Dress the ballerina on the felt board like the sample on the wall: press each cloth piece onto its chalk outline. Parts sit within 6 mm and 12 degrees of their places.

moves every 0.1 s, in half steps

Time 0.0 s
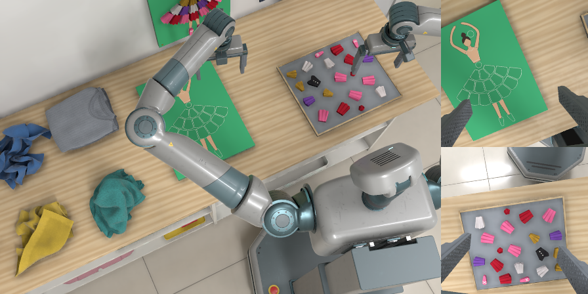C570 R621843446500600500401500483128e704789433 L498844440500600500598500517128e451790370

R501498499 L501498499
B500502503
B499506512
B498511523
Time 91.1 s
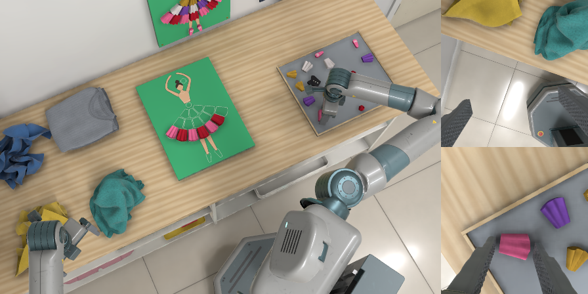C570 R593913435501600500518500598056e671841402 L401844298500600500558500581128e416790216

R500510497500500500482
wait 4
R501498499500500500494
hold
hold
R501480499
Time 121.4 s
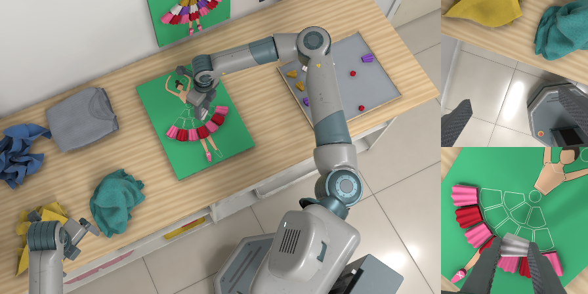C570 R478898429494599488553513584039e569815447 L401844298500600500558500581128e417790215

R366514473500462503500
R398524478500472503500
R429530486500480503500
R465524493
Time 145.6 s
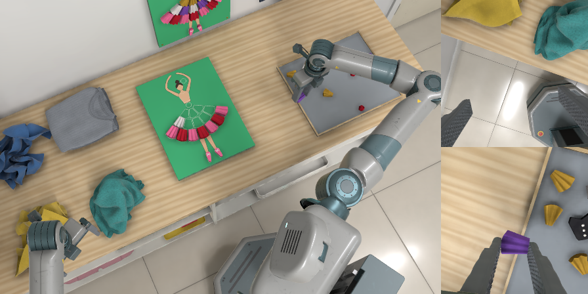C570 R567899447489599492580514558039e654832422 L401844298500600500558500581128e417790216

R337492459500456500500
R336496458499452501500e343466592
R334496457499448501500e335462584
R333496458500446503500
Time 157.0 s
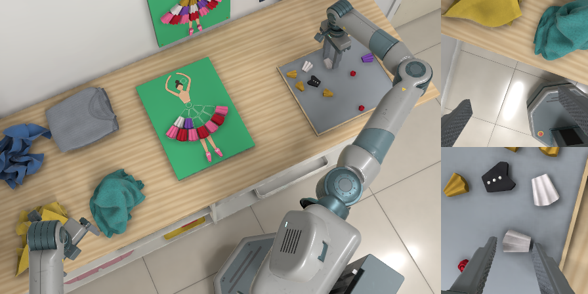C570 R602911490507599488453514587052e645830429 L401844298500600500558500581128e417790216

R500514497
R500506497
hold
R500500497500500500481
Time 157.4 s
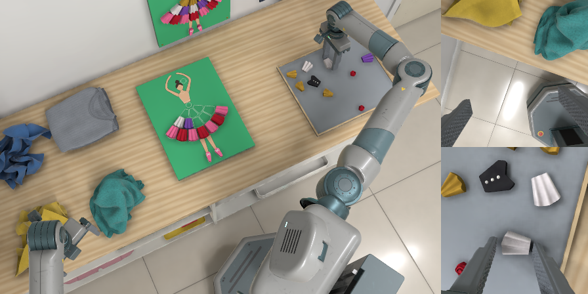C570 R602913490507599488453514587052e645830429 L401844298500600500558500581128e417790216

hold
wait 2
R499498499501500501493
R499498499501500501504
hold
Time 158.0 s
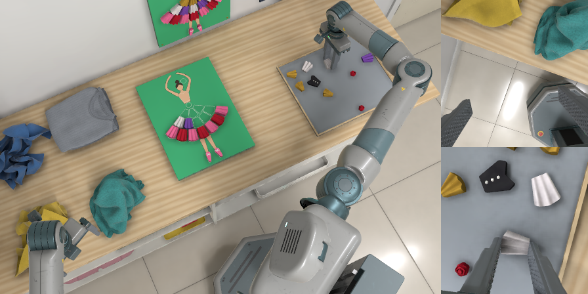C570 R602913490507599488453514587039e645830429 L401844298500600500558500581128e417790216

hold
R501498499
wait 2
R501478499
R500458497
R490436493
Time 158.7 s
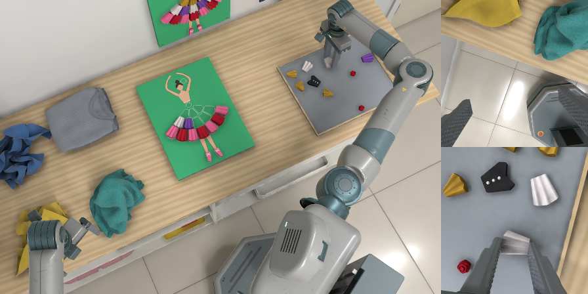C570 R602909490506599488453513587039e645830429 L401844298500600500558500581128e417790216

R476428485
R443434469
R411446451
R381466435499502499500
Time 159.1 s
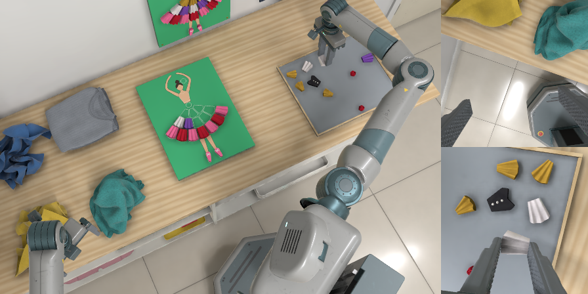C570 R592899485507599489453513588039e645829429 L401844298500600500558500581128e417790216

R361480427
R353490421
R351494420e432486540
R351496420e422482541 Le500496503
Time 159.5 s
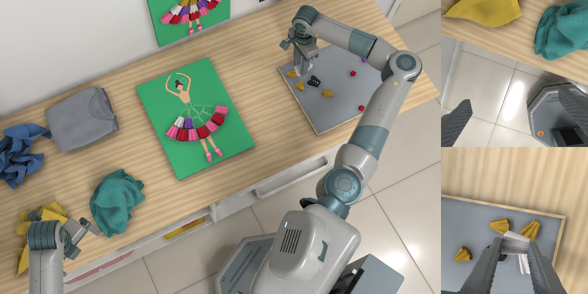C570 R568898473507599488454514588039e636828434 L401844298500600500558500581128e417790216

R351498420e412478543
R350496421e403480544
R351496420499502501500e393480543
R350496421e384478540
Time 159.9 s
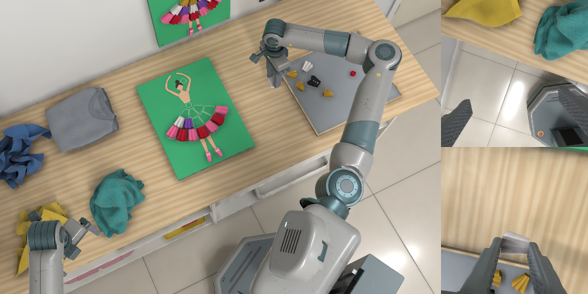C570 R543898461507599488455514588039e621824441 L401844298500600500558500581128e417789215

R351498420e377480536
R350498421e367480531
R351498420501502501500
R351496420
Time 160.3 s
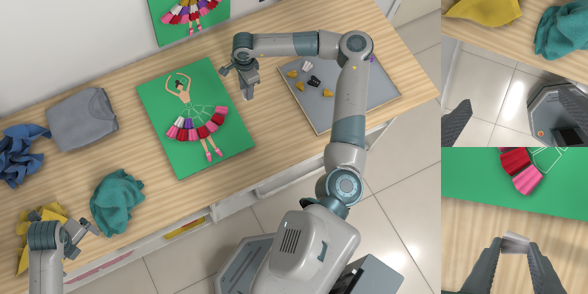C570 R518898448507599488455514588039e601821447 L401844298500600500558500581128e417789215

R351498420
R350498421e349488502
R351500423
R361506427
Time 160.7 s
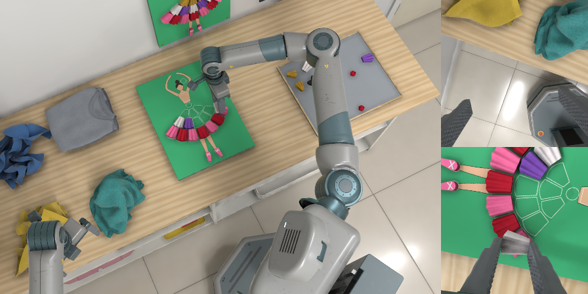C570 R494898436507599488456514589039e576819448 L401844298500600500558500581128e417790215

R375512435
R407524449
R436530465
R466524480
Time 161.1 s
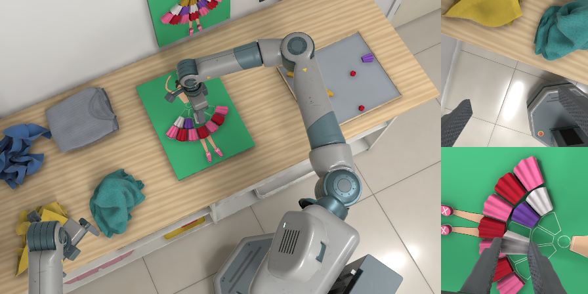C570 R478902428507599488456514589039e558820445 L401844298500600500558500581128e417790215

hold
R497504497
hold
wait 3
R504498501
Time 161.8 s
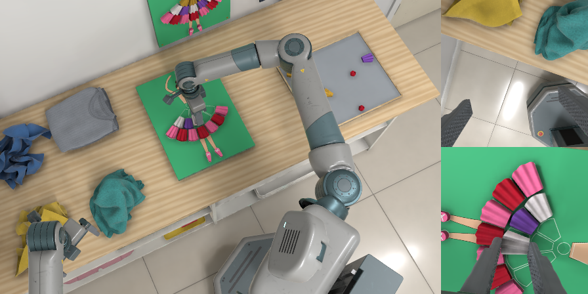C570 R477903427507599488456514589039e556821445 L401844298500600500558500581128e417790215

hold
R504498501
hold
hold
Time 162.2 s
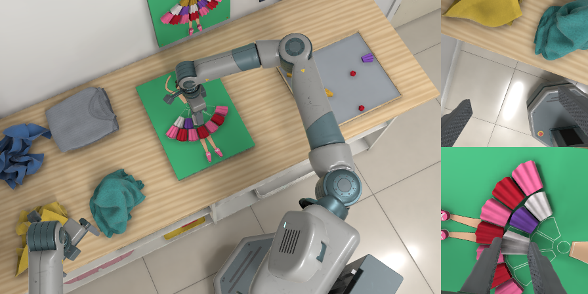C570 R477903427507599488456514589039e556821445 L401844298500600500558500581128e417790215

R503510500
R503520500
R503528500
R501528499
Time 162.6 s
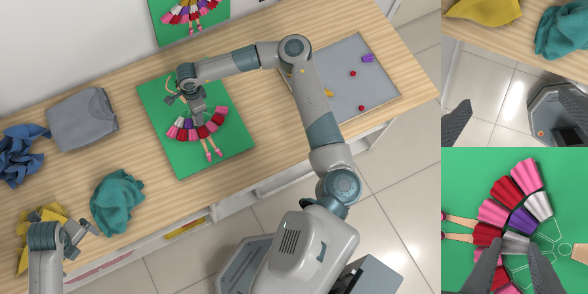C570 R477907427507599488456514589039e556823445 L401844298500600500558500581128e417790215

R503524497
R501516499
hold
hold
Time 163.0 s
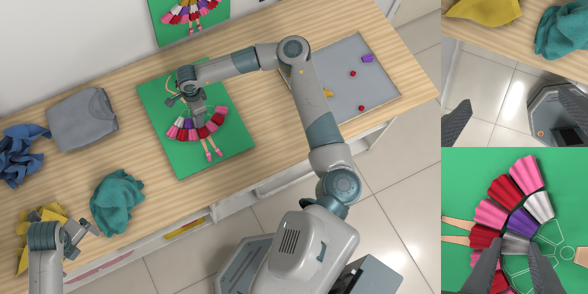C570 R477909427507599488456514589040e556824445 L401844298500600500558500581128e417790215

hold
R503498500500502500500
hold
hold
R501498499500500500510
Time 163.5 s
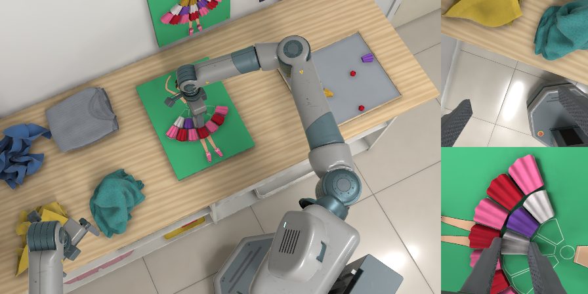C570 R477909427507599488456514589039e556825445 L401844298500600500558500581128e417790215

R501498499500500500506
hold
hold
R501494499
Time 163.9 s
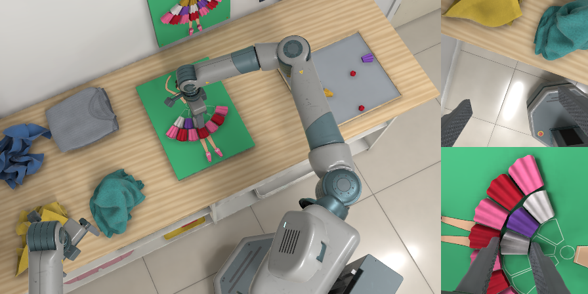C570 R477909427507599488456514589045e556825445 L401844298500600500558500581128e417790215

R501484499
R503478500503500503500
R503482500511500506500e503480500
R500490503517500508478
